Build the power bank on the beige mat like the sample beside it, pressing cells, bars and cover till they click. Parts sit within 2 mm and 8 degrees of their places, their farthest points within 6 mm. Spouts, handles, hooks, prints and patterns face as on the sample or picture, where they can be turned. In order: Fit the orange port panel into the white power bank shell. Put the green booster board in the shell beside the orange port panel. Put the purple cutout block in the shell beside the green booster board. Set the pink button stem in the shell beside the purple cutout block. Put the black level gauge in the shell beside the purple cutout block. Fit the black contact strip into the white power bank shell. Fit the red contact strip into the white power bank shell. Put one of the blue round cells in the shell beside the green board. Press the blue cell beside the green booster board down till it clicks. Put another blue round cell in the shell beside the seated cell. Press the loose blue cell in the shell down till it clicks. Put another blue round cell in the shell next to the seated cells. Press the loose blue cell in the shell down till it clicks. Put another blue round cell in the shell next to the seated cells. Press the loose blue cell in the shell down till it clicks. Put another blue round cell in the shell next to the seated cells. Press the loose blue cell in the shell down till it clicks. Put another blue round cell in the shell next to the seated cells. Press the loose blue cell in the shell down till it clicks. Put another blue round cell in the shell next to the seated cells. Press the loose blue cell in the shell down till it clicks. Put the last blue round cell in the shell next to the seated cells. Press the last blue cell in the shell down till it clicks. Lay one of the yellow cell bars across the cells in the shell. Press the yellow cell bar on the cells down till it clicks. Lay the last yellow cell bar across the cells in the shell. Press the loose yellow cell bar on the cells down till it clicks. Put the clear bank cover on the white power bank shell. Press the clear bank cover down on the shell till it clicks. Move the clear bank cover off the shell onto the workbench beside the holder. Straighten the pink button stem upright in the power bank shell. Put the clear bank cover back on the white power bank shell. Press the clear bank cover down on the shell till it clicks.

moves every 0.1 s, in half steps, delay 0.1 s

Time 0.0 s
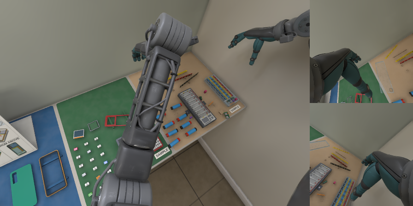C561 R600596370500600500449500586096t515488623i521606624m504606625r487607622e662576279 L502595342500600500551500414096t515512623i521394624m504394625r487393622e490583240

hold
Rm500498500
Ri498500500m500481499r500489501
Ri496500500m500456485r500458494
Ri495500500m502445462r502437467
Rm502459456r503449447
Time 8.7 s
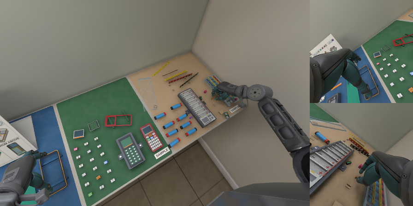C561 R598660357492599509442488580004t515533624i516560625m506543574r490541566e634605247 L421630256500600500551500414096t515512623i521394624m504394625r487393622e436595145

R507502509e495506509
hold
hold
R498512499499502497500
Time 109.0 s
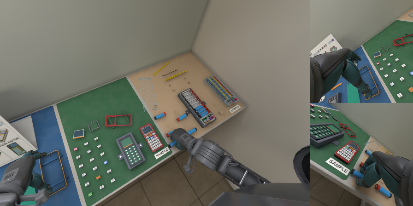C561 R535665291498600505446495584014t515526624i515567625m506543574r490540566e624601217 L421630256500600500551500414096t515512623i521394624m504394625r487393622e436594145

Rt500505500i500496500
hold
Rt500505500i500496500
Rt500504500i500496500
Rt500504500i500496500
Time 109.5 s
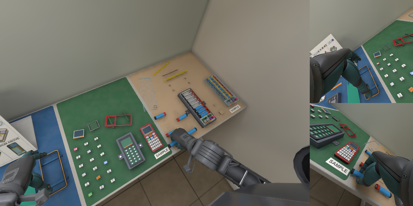C561 R535665291498600505446495584007t515531625i516563625m506543574r490540566e624601217 L421630256500600500551500414096t515512623i521394624m504394625r487393622e436594145

Rt499500500i500499500
Rt500506498i501494498m500500499r500500499
Rt501513496i502488496m500500497r500500497
Rt502518494i503484494
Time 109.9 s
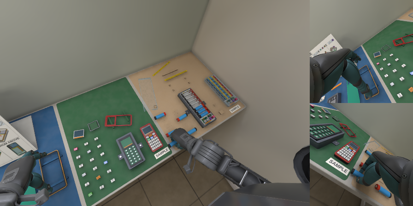C561 R535665291498600505446495584004t515533624i516561625m506543572r490540564e624601217 L421630256500600500551500414096t515512623i521394624m504394625r487393622e436594145

Rm500500497r500500497
Ri502484494m500500497r500500497
Rm500500497
Rm500500497r500500497
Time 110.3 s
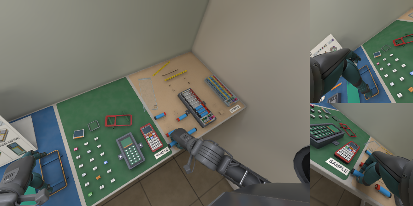C561 R535665291498600505446495584004t515533624i516560625m507544569r490540561e624601217 L421630256500600500551500414096t515512623i521394624m504394625r487393622e436594145

Rm500500497r500501497
hold
R500496500m500500497r500501498
R500486500
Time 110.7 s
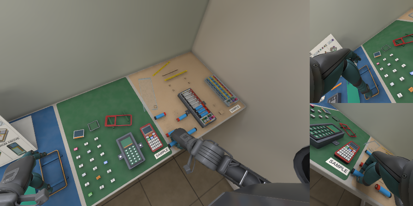C561 R535664291498600505446495584004t515533624i516560625m507544565r490541558e624601217 L421630256500600500551500414096t515512623i521394624m504394625r487393622e436594145

R507468511498500499500m500500497r500501498
R517444530493502495500
R531442559488502491500
R548462584485504490500m500501499r500501499
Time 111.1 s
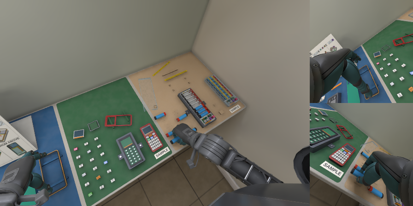C561 R540654299502600498447502585004t515533624i516560625m507544563r490542556e626603223 L421630256500600500551500414096t515512623i521394624m504394625r487393622e436594145

R558484601485504490500
R561494604485504488500
R561500604485504488500
R561502604485504490500
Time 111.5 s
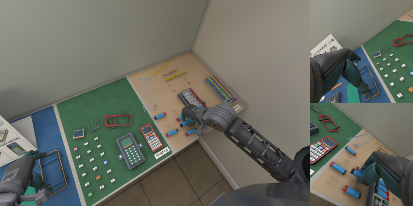C561 R552653318509599488450514585004t515533624i516560625m507545562r490543555e628609242 L421630256500600500551500414096t515512623i521394624m504394625r487393622e436594145

R564500603485504490500
R562500602485504490500
R553506588486504491500
R539514566490504492500
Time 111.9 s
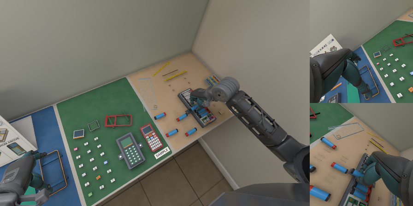C561 R565653338514596477454528584004t515533624i516560625m507545562r490543555e628610261 L421630256500600500551500414096t515512623i521394624m504394625r487393622e436594145

R524516539493502495500
R510510514
hold
hold
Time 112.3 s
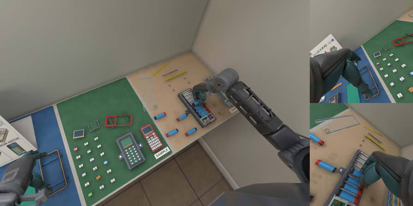C561 R568655343516595473455531584004t515533624i516560625m507545562r490543555e628610265 L421630256500600500551500414096t515512623i521394624m504394625r487393622e436594145

hold
R498506499499496502500
R498512499499492502500
R501512498499494502500
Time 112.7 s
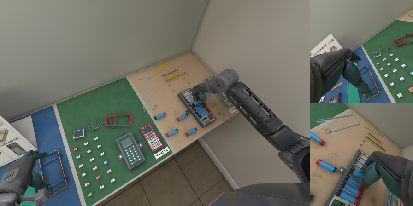C561 R568656343516595473452531582004t515533624i516560625m507545562r490543555e628610265 L421630256500600500551500414096t515512623i521394624m504394625r487393622e436594145

R501510498
R500508500
R500508500
hold
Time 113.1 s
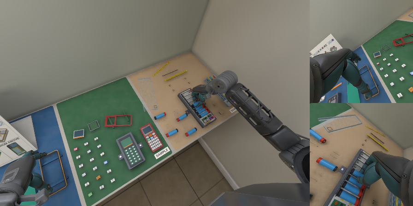C561 R568658343516595474451531582004t515533624i516560625m507545562r490543555e628610265 L421630256500600500551500414096t515512623i521394624m504394625r487393622e436594145

hold
Rt501513496i502489497
R500500500t500504499i500496499
R501494498509500505500t500499500i500501500
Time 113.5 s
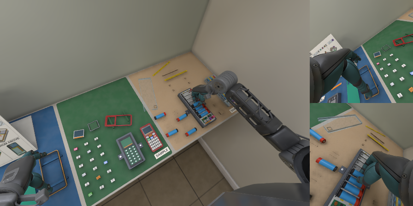C561 R568658343516595474451531582005t515533624i516561625m507545562r490543555e628610265 L421630256500600500551500414096t515512623i521394624m504394625r487393622e436594145

R501488496521500512500t500498500i500502500
R505484493526500516500
R505484493524500515500
R503488499516500508500t500499500m500499504r500499504
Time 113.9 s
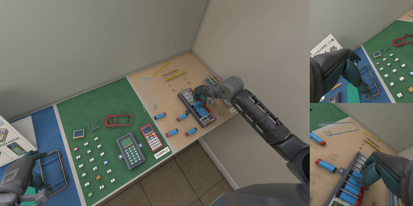C561 R568656343506599489449512585008t515531624i516562625m507545562r490543555e631608254 L421630256500600500551500414096t515512623i521394624m504394625r487393622e436594145

Rt500499500i500501500r500499505
Rm500499508r500499506
Rt500499500i499501500m499500505r500499505
R501500498502500501500t500505500i500497500m499500507r500498506
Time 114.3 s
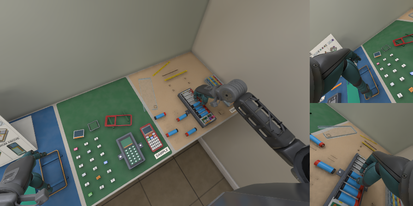C561 R569655343505600492449509586009t515530624i515564625m506543570r490541563e631608252 L421630256500600500551500414096t515512623i521394624m504394625r487393622e436594145

R501500498509500505500t500505500
R501502496515500510500i500496500
R501504496512500509500t500504500i500496500
R501506498t500504500i500496500
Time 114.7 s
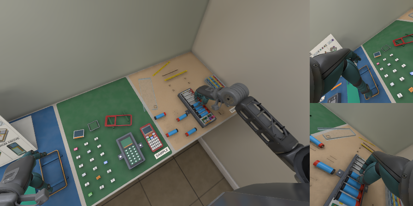C561 R569656342500600500449500586000t515536624i516559625m506543574r490540566e632607247 L421630256500600500551500414096t515512623i521394624m504394625r487393622e436594145

R499512502t500501500
R500520500t501509497i502491497m500500499r500501499
R501530498t500501500i500498500m500500501r500501500
R501538498t501507498i501495498m500500499r500500499
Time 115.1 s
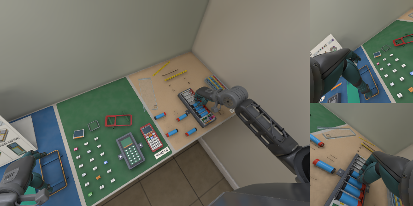C561 R569659343500600500449500586000t515537624i516556625m506543574r490541566e631607246 L421630256500600500551500414096t515512623i521394624m504394625r487393622e436594145

R501532498t500507498m500500498r500500498
hold
hold
hold
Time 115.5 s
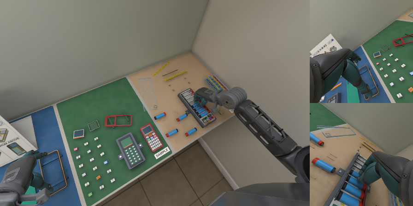C561 R569659343500600501449499586000t516537624i517555624m506543572r490541564e631607246 L421630256500600500551500414096t515512623i521394624m504394625r487393622e436594145

R500504496t500504499i500498499
R494482493t500501500i500500501
R461478485500502500500t500497500i500502500
R426482476502504501500t500491501i499508501m500500501r500500501
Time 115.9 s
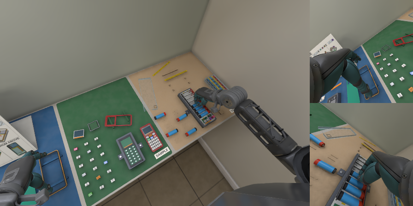C561 R563656341500600500450500586000t515537624i517556625m506543572r490541564e630608246 L421630256500600500551500414096t515512623i521394624m504394625r487393622e436594145

R399492467504506501500t500491500i499509500
R389498461504506501500m500500502r500500502
R387500460503506503500t500497500i499504500
R386498462503506503500e437530502
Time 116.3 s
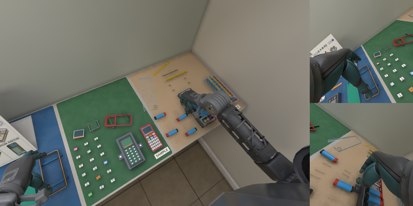C561 R543656334499600502453497588009t515529624i516564625m506543574r490540565e614616243 L421630256500600500551500414096t515512623i521394624m504394625r487393622e436594145

R388500462502506501500t500499501i500502501e457522524
R398502464502506501500e460518528
R421514472501504503500i500501500e470512523
R446526480501504503500e486508520
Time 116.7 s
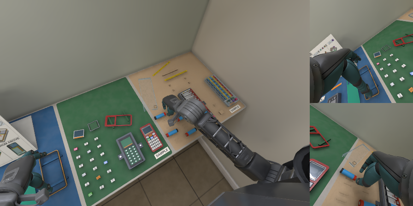C561 R521656327498600504457496590011t515528625i516565625m506544574r490541566e605621248 L421630256500600500551500414096t515512623i521394624m504394625r487393622e436594145

R476522491502502501500e497504514
hold
hold
hold
R502512501
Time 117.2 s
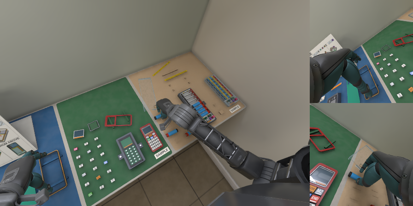C561 R518659326498600505458495591011t515528625i516565625m506544574r490541566e605621249 L421630256500600500551500414096t515512623i521394624m504394625r487393622e436595145

R502524501
R503526499
R500520500
R500512500
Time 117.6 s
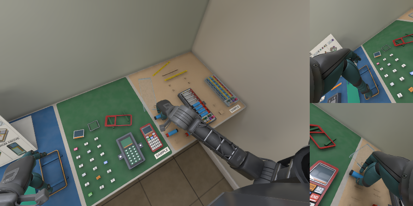C561 R518663326498600505458495591011t515528625i516565625m506544574r490541566e605621249 L421630256500600500551500414096t515512623i521394624m504394625r487393622e436595145

hold
hold
hold
Rt500507500i500497501
hold
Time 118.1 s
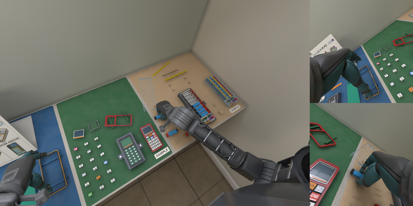C561 R518664326498600505458495591010t515529625i516565625m506543574r490541566e605621249 L421630256500600500551500414096t515512623i521394624m504394625r487393622e436595145

Rt500506499i500496500
Rt500502499i500493499
Rt500507498i500492498
Rt501514496i502487496m500500497r500500497
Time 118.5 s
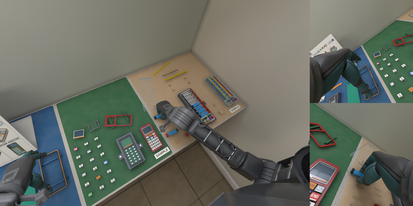C561 R518664326498600505458495591005t515532625i515562626m506543574r490541566e605621249 L421630256500600500551500414096t515512623i521394624m504394625r487393622e436595145

Rt502520493i503483493
Ri503483494m500500497r500500497
Rt502519493m500500497r500500497
Ri503483494m500500497
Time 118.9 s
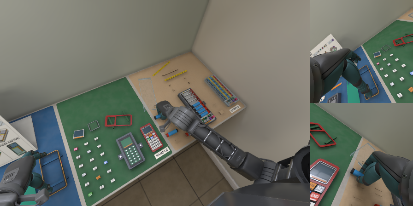C561 R518664326498600505458495591004t515534624i516561626m506544570r490541562e605621249 L421630256500600500551500414096t515512623i521394624m504394625r487393622e436595145

Rm500500497r500500497
hold
Rt501518494m500500497r500501497
R500496500
R500488500
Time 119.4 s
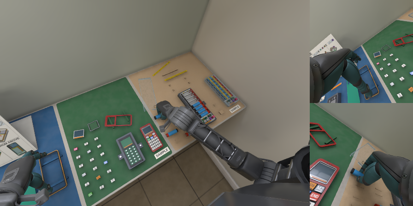C561 R518664326498600505458495591004t515534624i516561626m506544567r490541558e605621249 L421630256500600500551500414096t515512623i521394624m504394625r487393622e436595145

R511468506497498497500t502518494m500500497r500501498
R531442520489498494500
R561438536484498492500
R589460548480496490500m500501499r500501499
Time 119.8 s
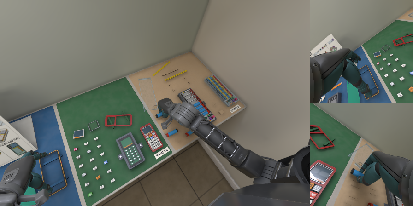C561 R523656328500600500457500590003t515534624i516561626m506544564r490542556e608620254 L421630256500600500551500414096t515512623i521394624m504394625r487393622e436595145

R608484555481496489500
R612496559481496489500
R611500557481496489500
R609500556481496489500
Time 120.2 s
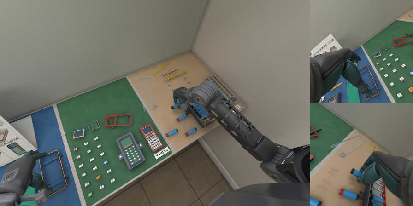C561 R546652339508599486455517588004t515534624i516561626m506545563r490543555e619616263 L421630256500600500551500414096t515512623i521394624m504394625r487393622e436595145

R595506548483498489500
R571516537486498491500
R541520522491498495500
R516512508
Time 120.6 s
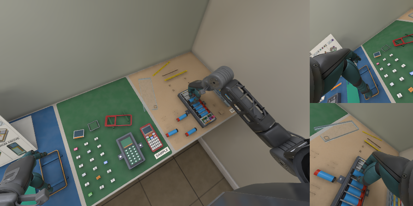C561 R564654348515595475455530584004t515534624i516562626m506545563r490543555e624612269 L421630256500600500551500414096t515512623i521394624m504394625r487393622e436595145

hold
R500500500
hold
R501502498501502498500
R501506496
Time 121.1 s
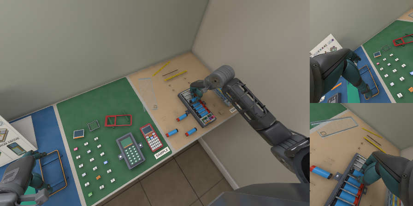C561 R566655348516595474455530584004t515534624i516562626m506545563r490543555e625612269 L421630256500600500551500414096t515512623i521394624m504394625r487393622e436595145

R500510496501502498500
R501512498
R500510500
R500508500
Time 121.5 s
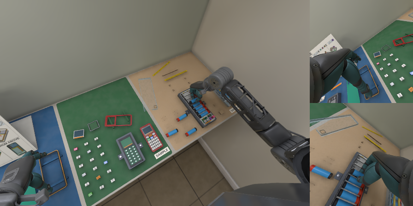C561 R566657348516595474456531585004t515534624i516562626m506545563r490543555e624612268 L421630256500600500551500414096t515512623i521394624m504394625r487393622e436595145

R500506500
R500504500
hold
hold
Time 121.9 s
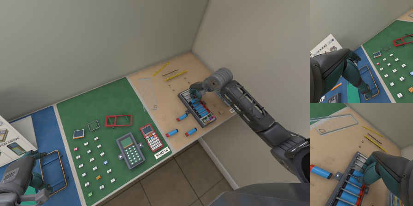C561 R566658348516595474456530585004t515534624i516561625m506545563r490543555e624612268 L421630256500600500551500414096t515512623i521394624m504394625r487393622e436595145

Rt502509497i501491497
R501500498t500501500i500500501
R501494498508498507500t500498500i500502500
R501490496519494513500t500497500i500504500
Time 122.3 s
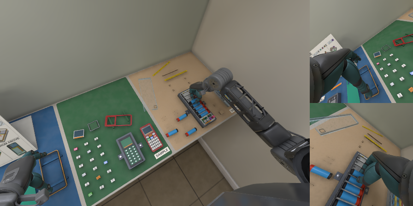C561 R565658348516595475456530585006t515532625i516562626m506545563r490543555e625612267 L421630256500600500551500414096t515512623i521394624m504394625r487393622e436595145

R502486494523494517500
R502484494523494517500t500497500i500501500m500500502r500499502
R501488498515496510500t500499500i499500500m500499505r500498506
Rm500497506r500498508
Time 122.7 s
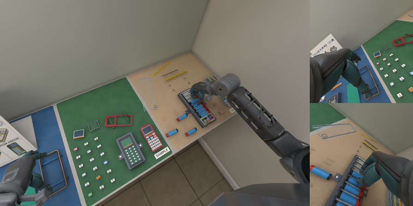C561 R566655347505599491450511586011t515529625i516565626m506545564r490543556e629610257 L421630256500600500551500414096t515512623i521394624m504394625r487393622e436595145

Rm500499506r500498506
Rr500499505
R501500498502500501500t500506500i500494500m500501506
R501500498509500505500r500500502
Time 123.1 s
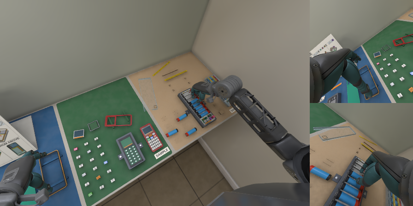C561 R566655347505600493449509586008t515530625i515564626m506543571r490540565e629610257 L421630256500600500551500414096t515512623i521394624m504394625r487393622e436595145

R501502496515500510500t500506500i501494500
R501504496512500509500t500502499i500498499
R503506499t501511497i502489497m500500499r500500499
R501510503t500503500i500497500m500500499r500500501
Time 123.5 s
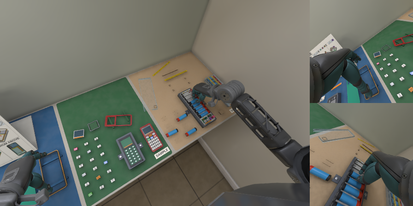C561 R566656347500600500449500586000t515536624i516558625m506543575r490540566e629610251 L421630256500600500551500414096t515512623i521394624m504394625r487393622e436595145

R500518500t501512496i502488496m500500498r500500499
R501530498t503524489i505477488m500500497r500500497
R501540498t502518492i503482491m500500497
R500536496t501511496i502490496m500500497r500500497
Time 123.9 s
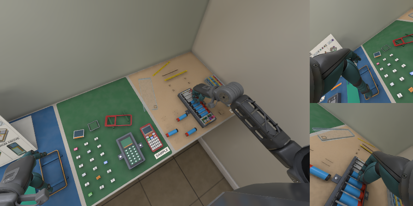C561 R566658348500600501449499586000t515541623i517551624m506543572r490540564e629610251 L421630256500600500551500414096t515512623i521394624m504394625r487393622e436594145

Rt500506498i500496498m500500497r500500497
R498534493t499504499i499498499m500500497
Rr500501499
R502532494i500498500m500501500
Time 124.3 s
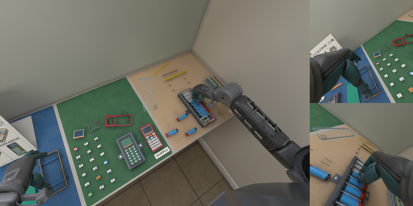C561 R565659348500600501449499586000t515538624i517551623m507544568r490540560e628610251 L421630256500600500551500414096t515512623i521394624m504394625r487393622e436595145

Rm500500501r500501501
Rm500500502
R503522493t501506499i500500499r500500501
R503500493t500501500i499506501m500500502r500499502
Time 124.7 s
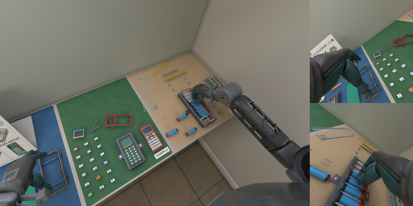C561 R565658348500600500449500586000t515539624i517552624m507544570r490541561e629610251 L421630256500600500551500414096t515512623i521394624m504394625r487393622e436595145

R498484489498490499500t500492500i498513501m500500502r500499504
R488480481500464500500t500487501i498514502m500500502r500499504
R479484471502440501500t500489501i499511501m500500502
R474494462499426502500m500500502e562442557
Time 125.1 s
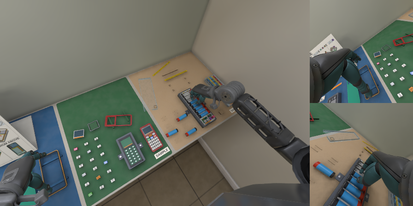C561 R563655344500600501430500572011t515529624i515565625m507544572r490540565e637604256 L421630256500600500551500414096t515512623i521394624m504394625r487393622e436595145

R470500459499422502500m500500502e550444566
R469500458499420502500e537450572
R469500458499420502500e521460574
R469500458499420502500e507472573
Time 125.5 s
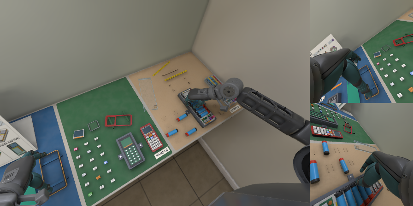C561 R556655335500600501402500522014t515527625i515567625m507544574r490540566e645594271 L421630256500600500551500414096t515512623i521394624m504394625r487393622e436594145

R469500458499420502500e492486567
R469500456497420501500e479498563
R469500456497420501500
R469500458497420501500
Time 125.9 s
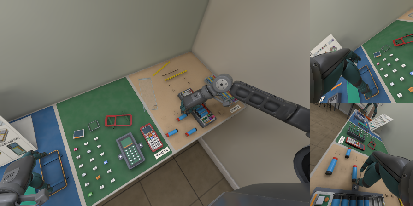C561 R549655325499600500410499456014t515527625i515567625m507544574r490540566e641593284 L421630256500600500551500414096t515512623i521394624m504394625r487393622e436594145

R469500458497420501500
R469500458497422501500
R469500458497422501500
R469500458499420502500
